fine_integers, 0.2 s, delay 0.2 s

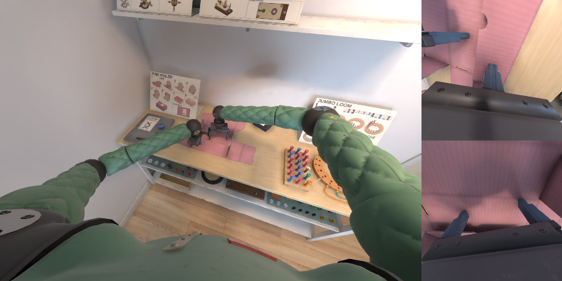R 802 52 16, -12 -1 -99, 9 -100 0, 110. L 730 172 28, 25 -5 -97, -95 18 -25, 0. Head 8 50. Camera 134 12 800, 63 9 -77, 14 -99 0
80163,5150,1568,31310,1439,-1917,11000,72995,17199,2837,-18892,22896,-2961,0,1381,8782

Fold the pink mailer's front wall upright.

79908,5210,250,31628,1417,-2107,11000,71587,17575,4544,-19687,23869,-906,31,1388,8780
